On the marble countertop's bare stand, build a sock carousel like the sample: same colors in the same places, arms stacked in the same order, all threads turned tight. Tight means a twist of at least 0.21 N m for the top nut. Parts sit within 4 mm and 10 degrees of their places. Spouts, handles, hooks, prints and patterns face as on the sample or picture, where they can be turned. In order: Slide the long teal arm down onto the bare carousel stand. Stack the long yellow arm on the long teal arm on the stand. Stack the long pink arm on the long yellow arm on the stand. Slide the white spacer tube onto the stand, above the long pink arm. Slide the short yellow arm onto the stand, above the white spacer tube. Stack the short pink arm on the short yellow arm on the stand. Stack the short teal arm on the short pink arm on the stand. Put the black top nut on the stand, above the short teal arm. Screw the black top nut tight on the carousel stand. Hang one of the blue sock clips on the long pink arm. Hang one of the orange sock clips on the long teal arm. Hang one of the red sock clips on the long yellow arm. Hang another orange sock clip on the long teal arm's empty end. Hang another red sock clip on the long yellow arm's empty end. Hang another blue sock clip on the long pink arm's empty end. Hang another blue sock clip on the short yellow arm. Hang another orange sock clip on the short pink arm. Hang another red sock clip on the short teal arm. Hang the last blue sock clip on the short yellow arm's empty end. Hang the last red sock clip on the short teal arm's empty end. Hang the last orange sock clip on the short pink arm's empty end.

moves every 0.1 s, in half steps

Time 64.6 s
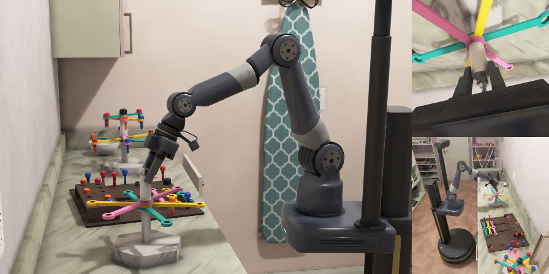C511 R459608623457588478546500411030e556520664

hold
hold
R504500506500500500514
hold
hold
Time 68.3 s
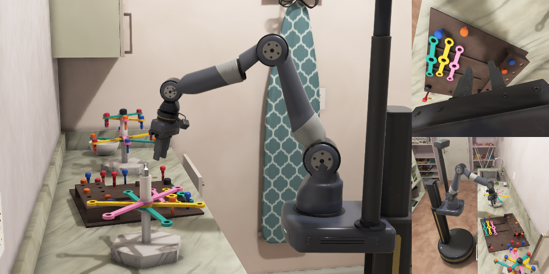C511 R464611702482598510450499414030e551521684

R508552591495536491500
R509552589495536491500
R507552588494534493500
R508554586493534495500
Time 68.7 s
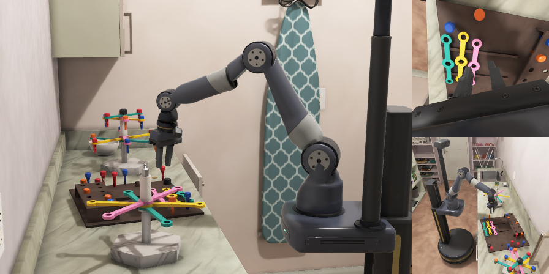C511 R465623722491599509428500430030e542527694

R508556586493534495500
R508558586492534494500
R508558582492534494500
R507558578493534495500
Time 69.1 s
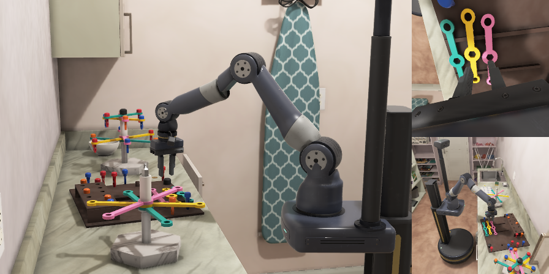C511 R466636741497600504413500452030e534537706

R505554568495530498500
R504544550495524498500
R503534532496518498500
R502518514
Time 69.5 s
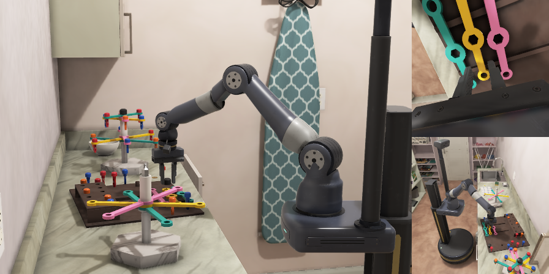C511 R466646753500600500405500469030e530546715

hold
hold
hold
hold
hold
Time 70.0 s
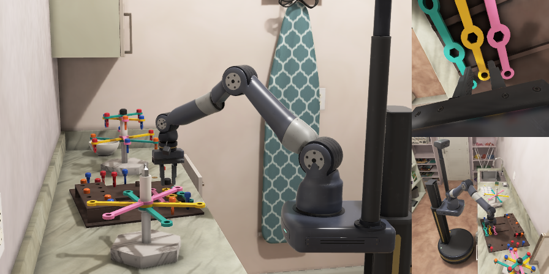C511 R466647753500600500405500470030e530547715

R502498496
hold
hold
hold
R503516497
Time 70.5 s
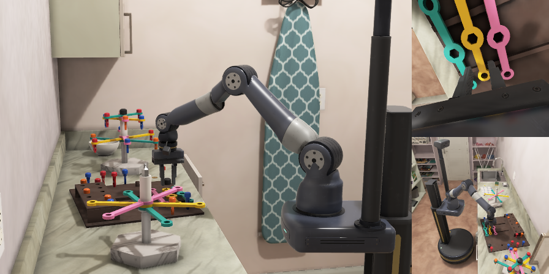C511 R466647753500600500405500470030e530547715

R504534495499502502500
R504538495
R503528499500500500500
R503516499
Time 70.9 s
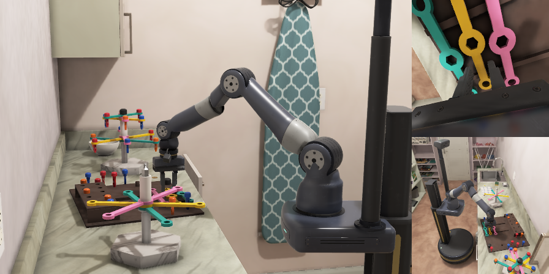C511 R467654752500600500405500470030e528549716

hold
hold
hold
R502498501500500500470
hold
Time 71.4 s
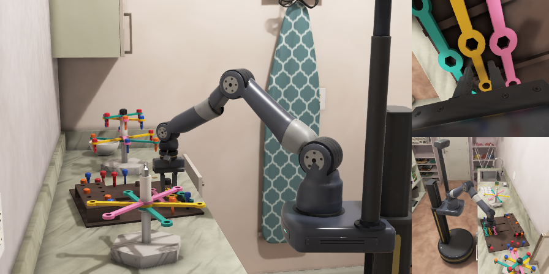C511 R467655752500600500405500470028e528550716

hold
hold
hold
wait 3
R503486499
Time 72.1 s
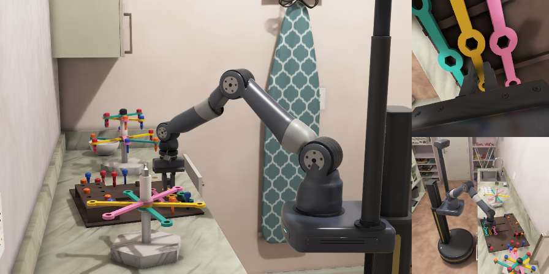C511 R467655752500600500405500470014e528550716

R500472500
R489468504
R477466503
R466452492500498500500
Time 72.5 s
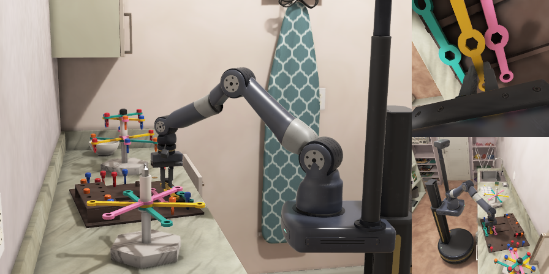C511 R464648753500600500405500470014e528549715

R460436476500496500500
R462424453500496500500
R470424434
R478426425500496500500
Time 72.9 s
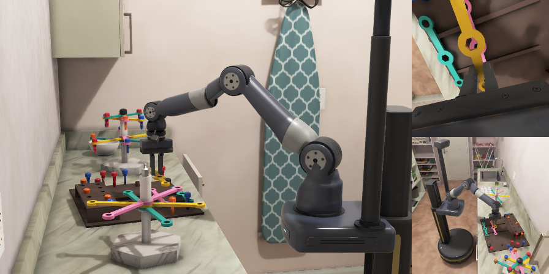C511 R456633743500600500405500468014e527545709

R484430418
R488434414497496501500
R491438411497496501500
R495440408500496500500
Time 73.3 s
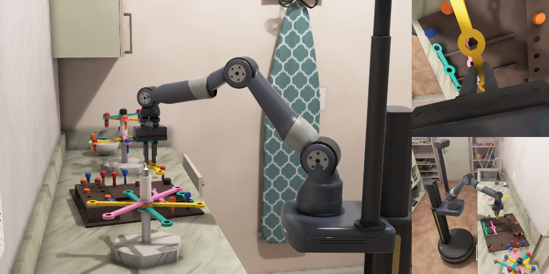C511 R453619724499600500406499465014e530538699

R497444409500496500500
R497444409498496499500
R497446407498496499500
R499448403500496500500
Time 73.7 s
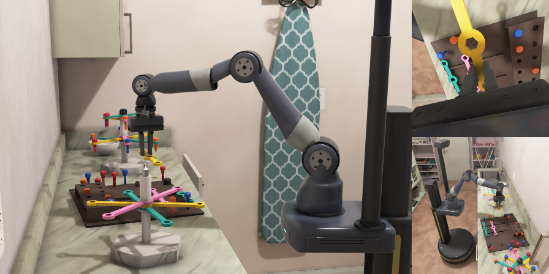C511 R452607704500600500407500462014e533533689

R502450402500496500500
R503452403
R503454405498496499500
R502456400
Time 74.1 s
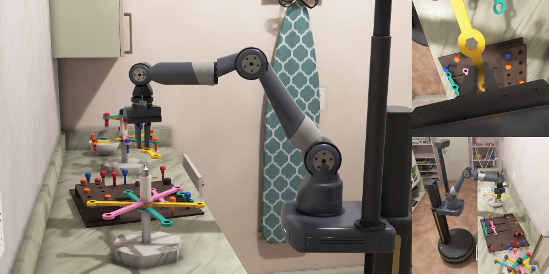C511 R452596682500600500409500459014e536530680

R504460401500496500500
R505460399
R505464399498496499500
R508470398498496499500
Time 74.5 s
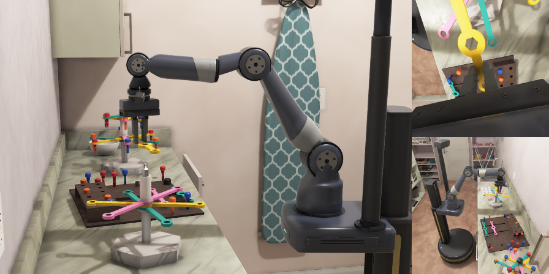C511 R453588660500600500410500457014e536530671

R508476397500496500500
R507488400499496502500
R506504411
R507520440498498499500
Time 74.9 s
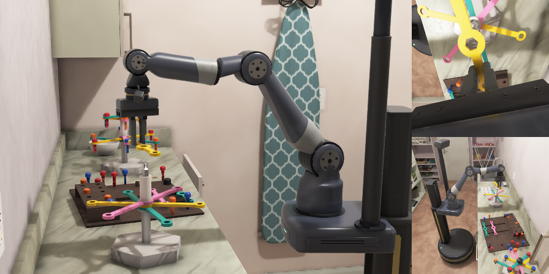C511 R454586638500600500411500455014e535533661

R505530469
R504520491
R503506499
hold
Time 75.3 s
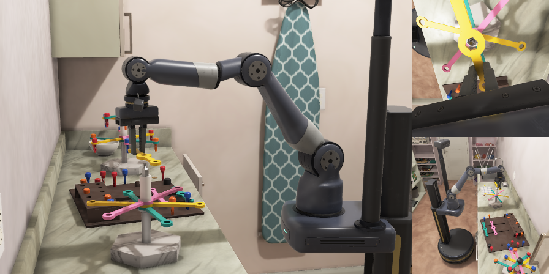C511 R454590633500600500411500454014e534534660

hold
hold
R503498503
R504498506
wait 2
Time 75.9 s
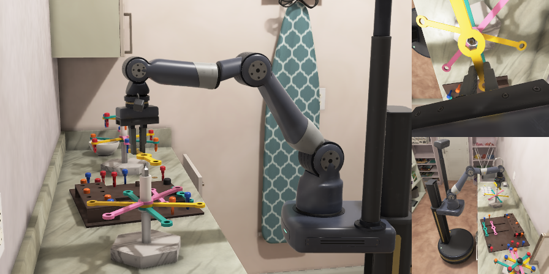C511 R454590634500600500411500454014e535534660

hold
R504506506
R508516508498498499500
R506520507
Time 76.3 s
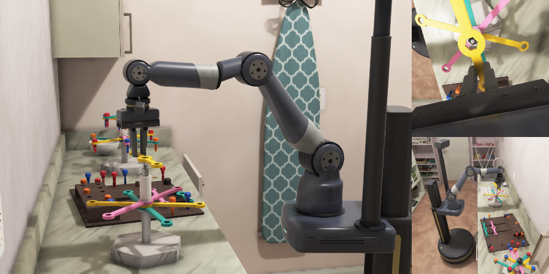C511 R455593635501600499411500454014e535533660

R503518503
R503512503
hold
hold
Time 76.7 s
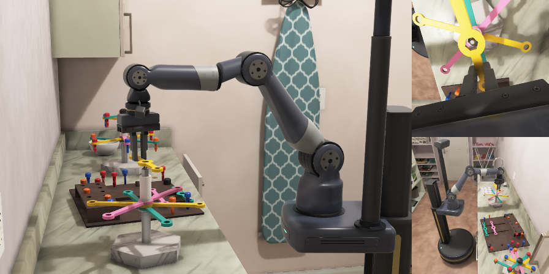C511 R455595635501600499412500453014e535533660

R502496501
R502498501
R501506498
R501514498
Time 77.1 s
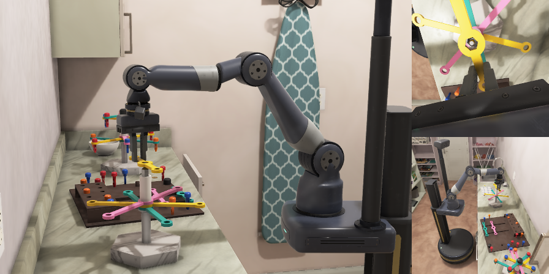C511 R455596634501600499412500453014e535533660

R502518501499502502500
R502516501
R502514501
R501516503500500500500
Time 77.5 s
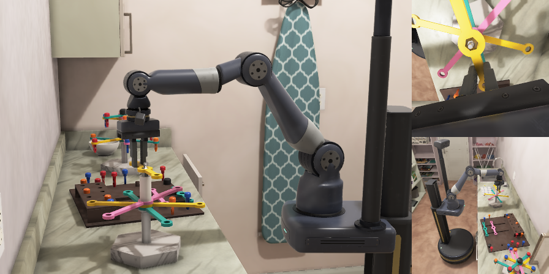C511 R455600634500600499411499454014e535533660

R501518503
R501514503
R501508503
hold
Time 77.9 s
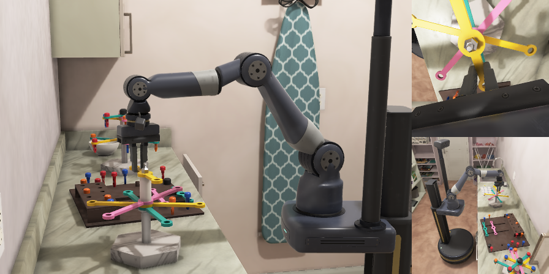C511 R455603634500600499411500454014e534534660

hold
R501498503500500500519
hold
hold
R504498502
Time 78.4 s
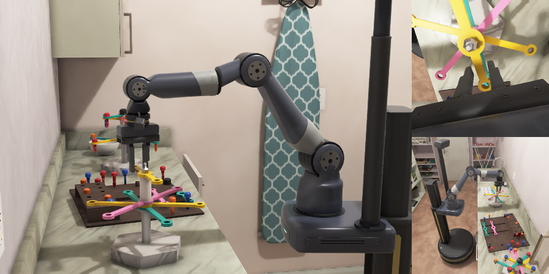C511 R454603634500600499411500454033e534534660

hold
hold
hold
hold
R503476503
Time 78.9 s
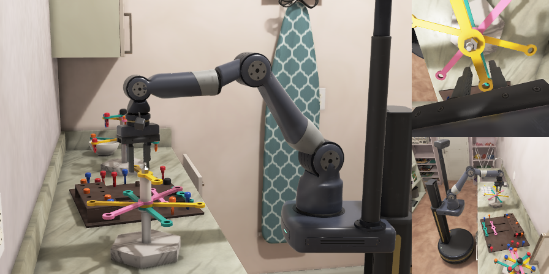C511 R455602634500600499411500454033e534534660

R501454507
R502444521500502500500
R503448538
R503462567500502500500
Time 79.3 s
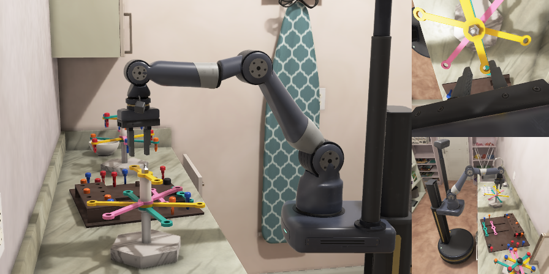C511 R455591640500600499411500455033e536532662

R502480589
R501498601500502500500
R503514602
R502522604502504501500
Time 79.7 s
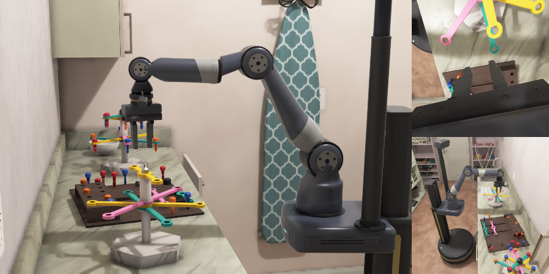C511 R455592662500600499410500456033e538529671

R502528604
R503534602
R502538599500502500500
R501542597500504500500
